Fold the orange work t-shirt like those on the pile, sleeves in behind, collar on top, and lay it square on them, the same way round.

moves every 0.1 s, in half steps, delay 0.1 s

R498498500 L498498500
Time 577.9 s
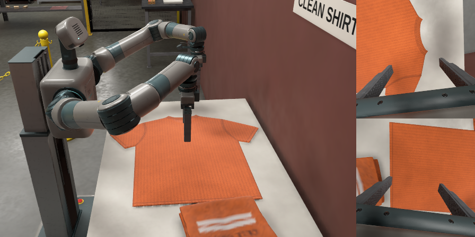C529 R508672543500600500498500600128e456617476 L523680668500600500498500600128e470624734

B502496501
B507486503
B514472507
B520459510
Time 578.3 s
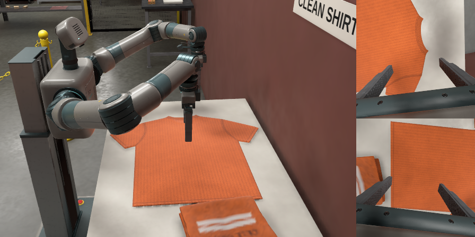C529 R509671541500600500498500600128e458617475 L524680667500600499498501600128e470624732

B525451511
B527447512
B526448512
B523454512
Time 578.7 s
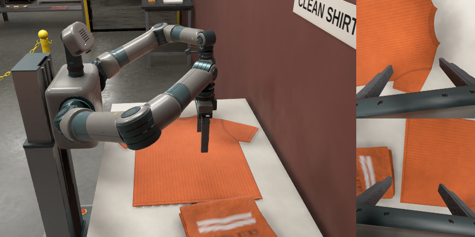C529 R524672524500600500494500600128e472617458 L534680650500600500495500600128e477624716

B519463509
B512475506
B505489502
hold
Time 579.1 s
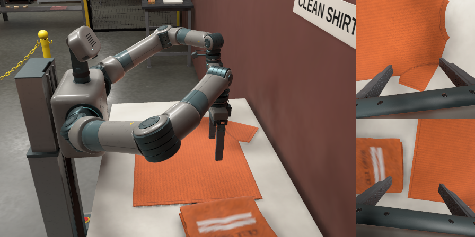C529 R533673513499600501492499600128e485617445 L540680639499600501492499600128e482624703

hold
hold
hold
hold
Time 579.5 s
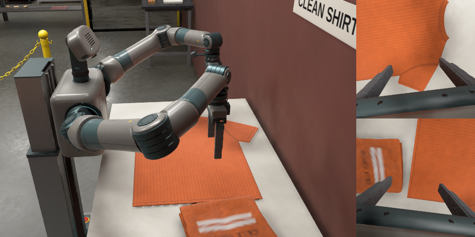C529 R532672515500600500492500600128e485617445 L539680641500600500492500600128e482624703

hold
hold
hold
R502498498500508498500 L504502500500494500500
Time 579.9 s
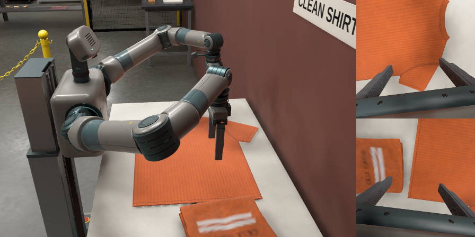C529 R532672514500600500492500600128e485617445 L539680640500600500492500600128e482624703

R506498494498514496500 L512506499500486500494
R509498489498522494500 L520510499500478500500
R513498487495528492500 L524510498500472500496
R515496485495532492500 L528512498500468500500
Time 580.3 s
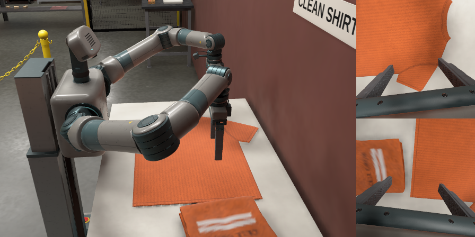C529 R533672513502600499500501600128e484617445 L542681640500600500485500599118e483625702

R515496483495536490500 L530514498500466500496
R517496481495538490500 L534516498500464498500
R519496481495542488500 L536518497500460498495
R519496479495544488500e496488504 L538518497500458498500
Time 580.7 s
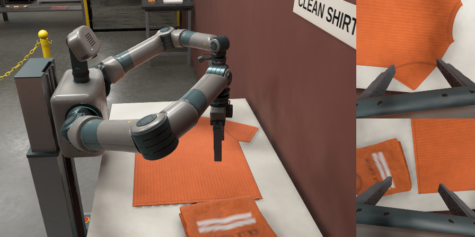C529 R536672510506600496520503598128e484616444 L547684640499600500466500594109e486626699

R521494479495546488500 L540518497500456498495
R521494479495546488500 L540518497500456498500
R521494479495546488500 L540518499500456500495
R519496479495544488500 L540520497500456500500e524506468
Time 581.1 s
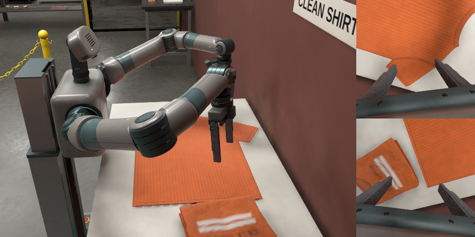C529 R540671506511599490547503588128e483614445 L554687639500600500442500581099e489627695

R519496479495544488500 L540518497500456500496e522504468
R519496479493542488500 L538516497500458498500
R517496479493540488500 L534514498500462498497
R515494481495536490500 L532514500500464498500
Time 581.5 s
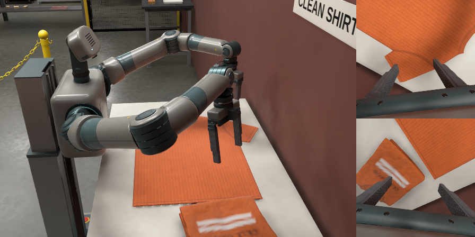C529 R544671503514598484567502574128e483612446 L561691639500600500425500566092e492628690

R513494485495534490500 L530514500500468498500
R511496485497530492500 L526512498500472498500
R509496487498526494500 L520510499500476500500
R505496492498516496500 L512506499500484500500
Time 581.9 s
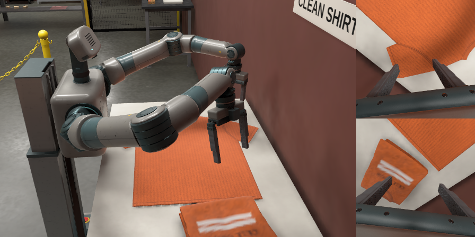C529 R546671500515597480579500562128e483612447 L565693639500600500415500552092e495629687

L506502500500490500497
R498498500
hold
hold
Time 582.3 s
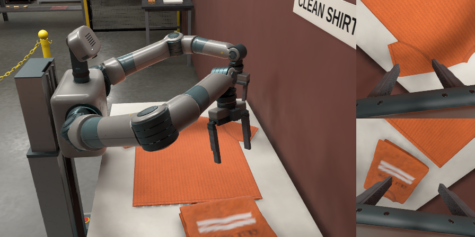C529 R546670500515597479581500559128e484611447 L566693639500600500413500548089e495629686

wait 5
R496496502 L496496500
hold
hold
R496496500
L496498502
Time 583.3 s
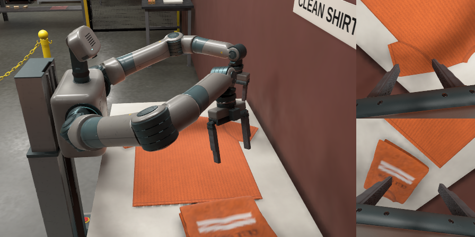C529 R546670500515597479581500559128e484611447 L566693639500600500412500548089e495629686

hold
hold
R506508506502504500495e509496511 L504500502500496500500
R515518511504508500488e517502517 L510502501500492500496
R525528518506512502500 L518504501500488500500
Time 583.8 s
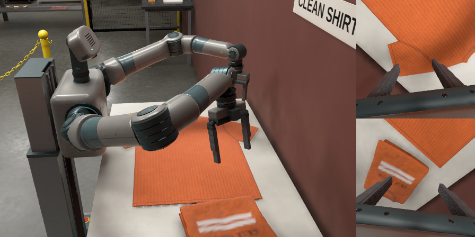C529 R547671500515597479582500558116e484611448 L567693639500600500412500547086e496629686

R531536520506514502492 L522508502500486500496
R536542524508516503500 L524510502500484498500
R538546523508518501490 L526512504500482498496
R538550525508520503500 L528516504500478498500
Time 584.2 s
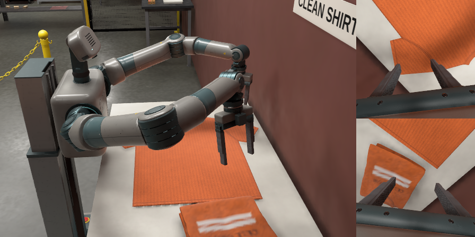C529 R552677503512598482586499551098e488613450 L570695639500600500409500540078e497630684

R540554527510522501490 L530520504500476500496
R540560527510524503500 L530528504502476500500
R540566527512524503489 L530532504502476500495
R540568525512524503500 L530536502502474498500
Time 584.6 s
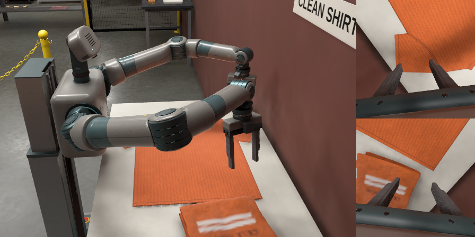C529 R559687508507599486592499539077e495619456 L576699640500600500404500527069e500633679

R538570525512524503489e536540528 L530538504500474498496
R536572526512526503500e534538528 L528542502500472498500
R534574524512526503490 L528544504500472500496
R530574522512526503500 L526546502500472500500
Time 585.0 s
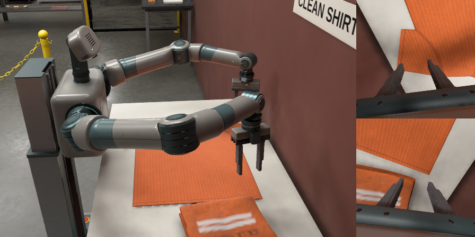C529 R565697511504600491596499527056e499623459 L581705640500600500401500514061e502636676

R527574520512524501490 L524548500500474500496
R523572518510524501500 L522546502500476498500
R521568515510522501500 L520546501500476498500
R517564513508516501500 L518546501500482498500
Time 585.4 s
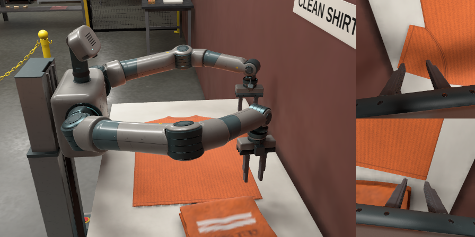C529 R570711515501600498599500512046e504632462 L585714640500600500400500498057e505642670

R515562511 L516546501500488498500
R513560509502504500500 L514548501
R511556509 L512546501
R509550507 L508544501500498500500
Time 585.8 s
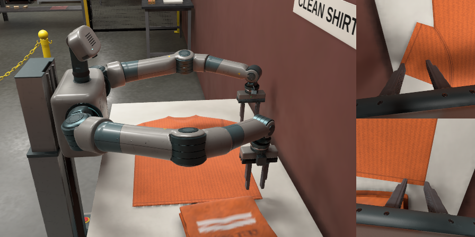C529 R573721516500600500600500508046e506638464 L588721640500600500400500493057e507647667

R506542504 L506540502
R502528502 L502526500
L500514500
hold
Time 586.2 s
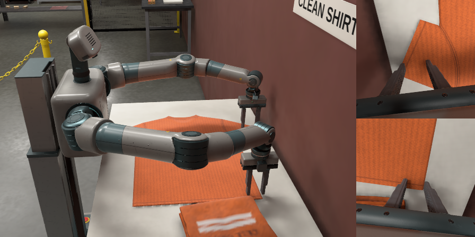C529 R574727517500600500600500508046e507640465 L590727640500600500400500492057e508650665

hold
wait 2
R496502500 L496502500
R492506501 L496508500
R492510501 L496512500
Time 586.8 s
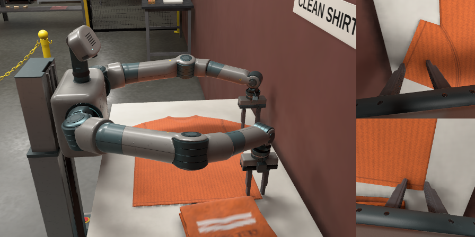C529 R573727517500600500600500508046e507641465 L590727640500600500400500492057e508651665

R492510501 L496512500
R496510500 L498510500
R498508500 L496508500
R498506500 L496508500500500500497
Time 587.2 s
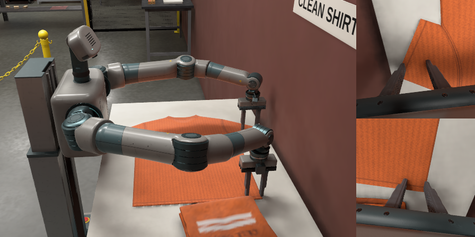C529 R573729517500600500600500508046e507642465 L590729640500600500400500492057e508652665

R498506502 L496508502500500500496
hold
L496506502500500500503
R498506500
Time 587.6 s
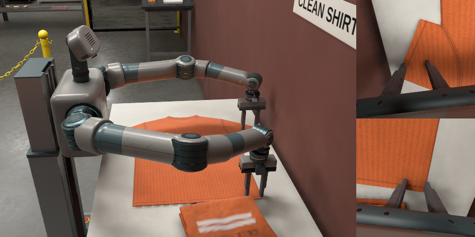C529 R573729517500600500600500508046e507642465 L590729640500600500400500492053e508652664

hold
hold
hold
R496506500500500500496 L496506500500500500495
R494504500 L492506501
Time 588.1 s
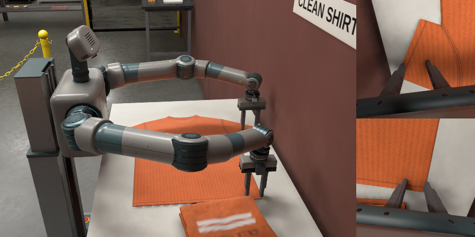C529 R573729517500600500600500508045e508642465 L590729640501600500400501492056e508652665

R492504501500500498493 L490506501500500500492
R490504501 L488506501
R490504501500500498495 L486506501500500500493
R490506499500500500500 L484506501
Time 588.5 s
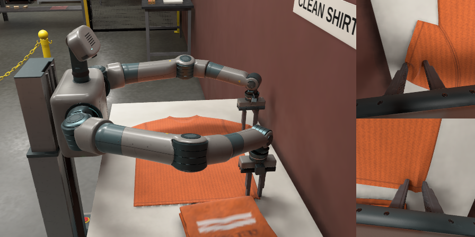C529 R572729517500600500600500508030e507642464 L589729640501600500400501492037e507652667

R490504499500500500494 L486506501500500502493
R488504499 L486506501
R488504499500500500495 L486506501500500502493
R488504499 L486506499
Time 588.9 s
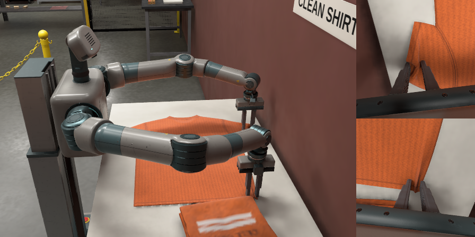C529 R570729517500600500600500508019e506642463 L587729640500600500400500492023e506651669

R490506501500500500494 L486506501500500500493
R490504501 L486506499
R490504501500500500495 L486506501500500500493
R488506499 L486506501
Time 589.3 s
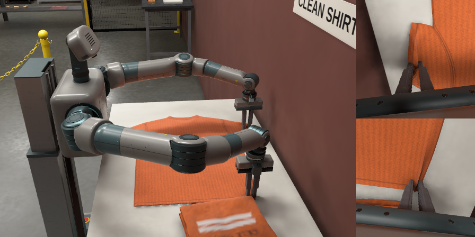C529 R569729517501600500600499508013e506642462 L586729640501600500400501492016e506651670

R488506499498500500497 L486506501500500502497
R488504499 L486506501
R490504499 L486506501
R492506499
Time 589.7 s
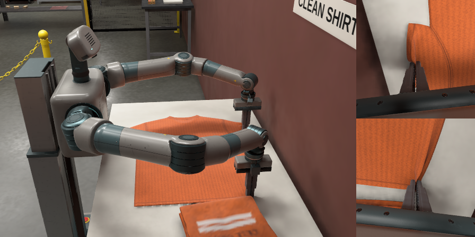C529 R568729517501600500600499508005e506642462 L584729640501600500400501492004e505650672

hold
R494506498500500502490
hold
hold
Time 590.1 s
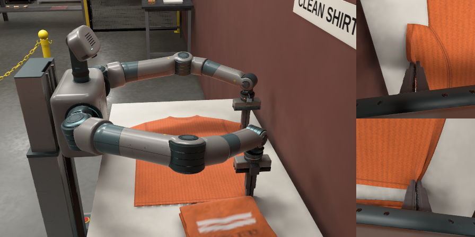C529 R568729516501600500600499508004e505642461 L583729640501600500400500492004e505650673

hold
hold
L496508500
hold
hold
L496506500
hold
hold
hold
hold
hold
hold
hold
hold
L496508500
hold
L496506500
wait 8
L496508500
hold
L496506500
hold
hold
hold
hold
hold
hold
L496508500
hold
L496506500
hold
hold
hold
hold
hold
hold
hold
L496508500
hold
hold
hold
R496502500 L494498500
R496500500 L494488500
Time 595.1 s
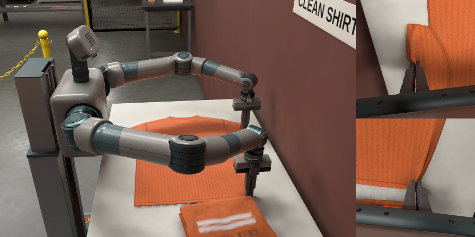C529 R567729516500600500600500508004e505642461 L583729640500600500400500492004e505650673

R496498500 L492478501
R496494498 L492468501
R494490498 L488458501
R492488499 L484454501
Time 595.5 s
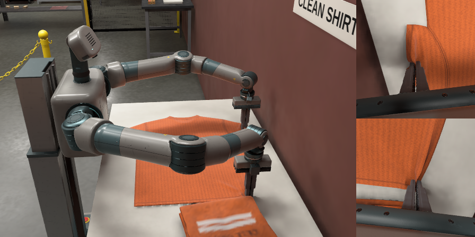C529 R567729516500600500600500508004e505641461 L582726640500600500400500492004e504648674

R492486501500500498500 L478450500
R490484501500500496500 L472450498500500498500
R490484501501500490500 L464448497500500496500
R486482499501500484500 L458444497502500494500
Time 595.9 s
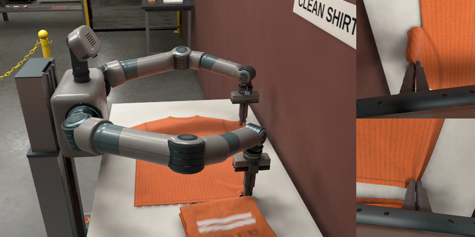C529 R566727516502600500600498508004e504640459 L579718639501600500400501492004e502643678

R484482499501500480500 L448444498501500492500
R480480497502500478500 L440444496501500490500
R478482500502500476500 L430448497499500490500
R476482500502500476500 L421452495499500490500
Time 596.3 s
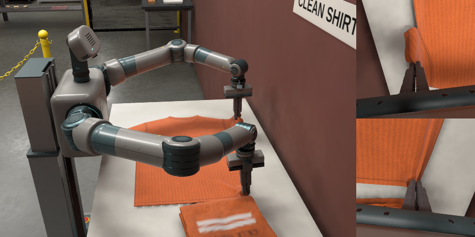C529 R564724516513599501599487508004e499638453 L570709639507600501401507492004e496636688

R474482498502500474500 L413456494499500490500
R472482498502500474500 L405462495499500490500
R470484496502500474500 L399468493501500490500e452472555
R470486498502500474500 L397476493501500490500e452474553
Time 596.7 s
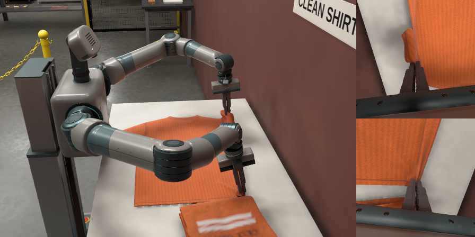C529 R560722515527596502596472508004e493637446 L556703638513599501401513492004e488631698

R468488498502500474500 L395484493501500490500e453480549
R468490498502500472500 L393494493499500490500e455488547
R470494500504500472500 L395502493499500490500
R470496500504500472500 L399510493499500490500
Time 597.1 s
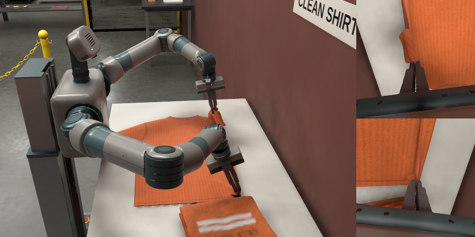C529 R555720515540592503591460507004e489638442 L542701637519598502402519492004e482629704

R472498498502500474500e476518474 L405518493501500490500
R474500498502500474500e478518477 L411526494501500490500
R476502498502500474500 L417534494501500492500
R478504500502500476500 L425538495499500492500
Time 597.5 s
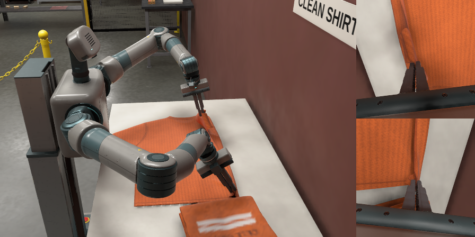C529 R551720515553585504585447507004e485641437 L527704635525597502404525492004e476629710

R480504499502500476500 L436542496499500492500
R482506499502500478500 L444542498499500492500
R486506499500500478500 L454544497499500492500
R488508499501500480500 L460544497501500492500e504524506
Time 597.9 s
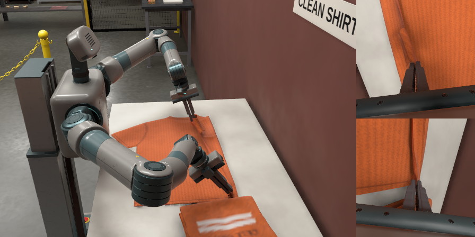C529 R548722515563577505577437506004e482645433 L517711635530595502405530492004e474632713

R490508501501500480500 L470544498501500492500e508524499
R492508501503500482500 L476544498501500492500e508522501
R494508500503500484500 L482542499e508530501
R496506500501500486500 L486538499500500494500e508528497
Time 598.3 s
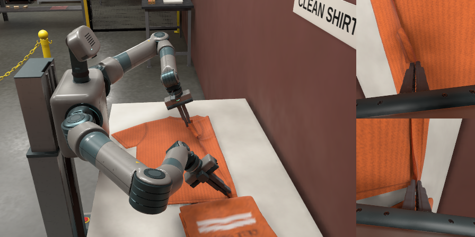C529 R547723514572570506569428505004e480651432 L512719634534594503406535492004e475637714

R496506500501500486500 L492532501500500494500
R496504500501500488500 L494528500
L496518500
L496510500500500498500
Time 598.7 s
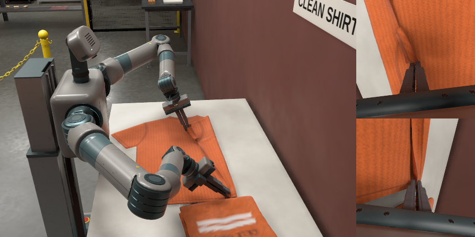C529 R546724514576565506565424505004e480654431 L511724634537593503407537492004e476641714

hold
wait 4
R500500500
hold
hold
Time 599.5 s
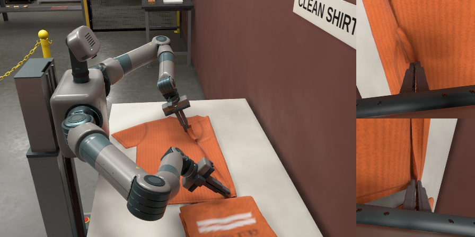C529 R546724514576564507564424505004e479655431 L511725634537593503408537492004e476641714

R500498500
hold
hold
R498498500500500498512 L498498500500500500512
hold
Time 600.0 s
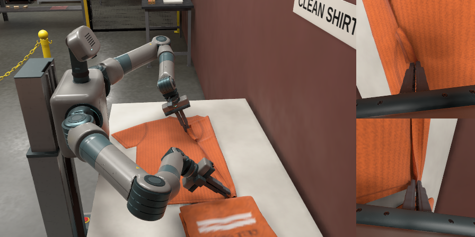C529 R547725514576564507564424505004e480655431 L511725634537593503408537492005e476641714

hold
hold
R494498500498500504503 L496498500500500500505
R488496501499500510500 L488498499500500504500
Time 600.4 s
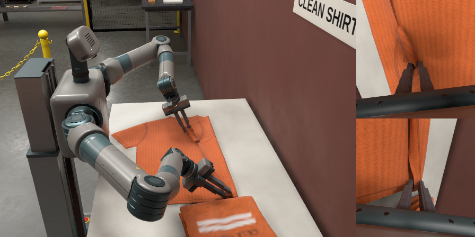C529 R547725514577564507564423505019e479655431 L511725634537593503407537492021e476641714

R482494499497500516504 L480496497501500508505
R478494500497500520500 L476496498499500512500
R476492500498500522505e504466506 L472496498499500514507
R472494500498500524500e504464506 L470496498499500516500
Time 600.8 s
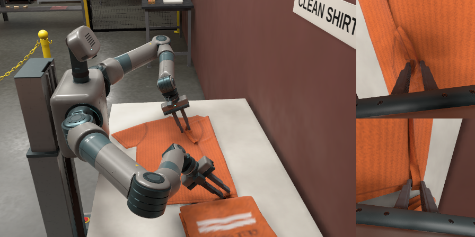C529 R544724514571570506570429506028e480652431 L509724634533594503406533492033e476641714

R470494500498500524504e502466502 L468496496499500516506
R468494498498500526500e502468506 L466496496499500516500
R466496498498500528504e502468504 L464498497499500518503
R464496499498500528500e502468504 L460498497499500518500
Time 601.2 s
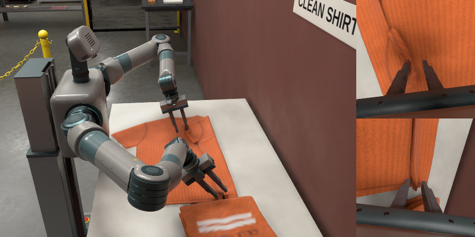C529 R540724514561579505579439507036e480647431 L504724633525597502403525492042e476639713

R462496499498500530503 L458498497497500518503
R458498499496500530500 L456498497497500518500
R456498497496500530503 L454498497497500518500
R454500497496500530500 L454498497499500520500
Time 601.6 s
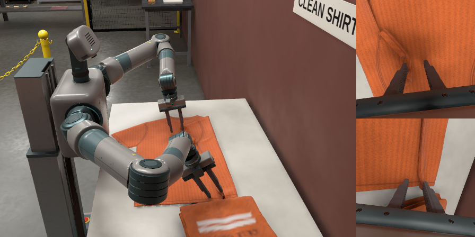C529 R533723513545589503589455508042e480642432 L497724633514599501401514492045e476638714

R458500497498500530503 L458496497499500520505
R462498497498500530500 L462496497499500520500
R468496498498500530500 L470492498499500516500
R474490500498500530500 L476488498499500514500
